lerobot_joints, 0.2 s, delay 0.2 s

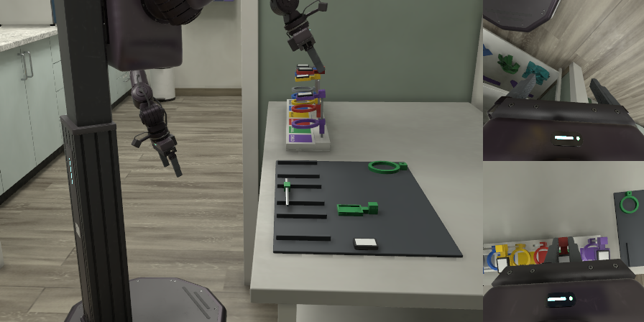R joints 126 25 -124 112 -76 -4 24, 521 -170 1028, 42 -28 -87, -54 -84 1, 17. L joints 42 64 -127 111 12 -43 97, 220 270 637, 29 0 -96, 0 100 0, 110. Torso joints 735. Base. Camera -431 -1476 1305, 44 83 -33, 88 -47 -1
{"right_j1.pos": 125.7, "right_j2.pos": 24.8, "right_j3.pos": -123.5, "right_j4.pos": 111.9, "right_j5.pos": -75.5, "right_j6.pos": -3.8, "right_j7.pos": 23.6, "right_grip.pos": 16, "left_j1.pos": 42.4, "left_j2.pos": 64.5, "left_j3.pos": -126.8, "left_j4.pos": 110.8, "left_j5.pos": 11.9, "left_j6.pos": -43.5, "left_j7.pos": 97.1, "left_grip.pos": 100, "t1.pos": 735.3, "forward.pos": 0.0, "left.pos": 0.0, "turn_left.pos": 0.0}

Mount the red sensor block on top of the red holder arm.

{"right_j1.pos": 119.5, "right_j2.pos": 11.4, "right_j3.pos": -121.3, "right_j4.pos": 100.0, "right_j5.pos": -74.8, "right_j6.pos": -2.6, "right_j7.pos": 26.9, "right_grip.pos": 0, "left_j1.pos": 42.4, "left_j2.pos": 64.5, "left_j3.pos": -126.8, "left_j4.pos": 110.9, "left_j5.pos": 12.1, "left_j6.pos": -43.6, "left_j7.pos": 96.9, "left_grip.pos": 100, "t1.pos": 735.1, "forward.pos": 0.0, "left.pos": -0.1, "turn_left.pos": 0.0}
